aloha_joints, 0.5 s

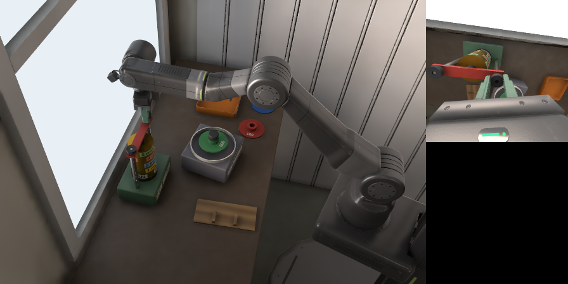R joints -17 60 29 0 91 -11, 760 143 266, 0 -1 -100, 47 -88 1, 28. Torso joints 438. Camera 124 905 1250, 31 -59 -75, -87 -50 3
[-0.294, 1.050, 0.506, -0.005, 1.585, -0.197, 0.25, 0.438]

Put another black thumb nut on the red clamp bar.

[-0.295, 1.054, 0.511, -0.005, 1.577, -0.014, 0.14, 0.438]
